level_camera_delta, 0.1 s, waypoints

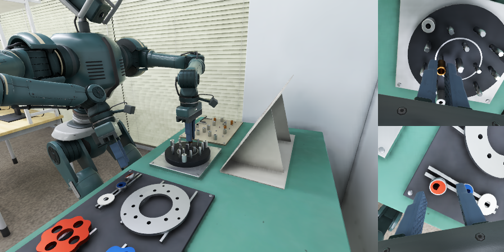R -204 303 526, 38 90 -21, 23 -31 -92, 42. L -4 297 679, 0 100 1, -46 1 -89, 12. Base. Camera 363, -1 35 94, 100 3 0

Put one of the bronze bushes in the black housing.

R500499500500499500499 L500506500500500500489 B500500500
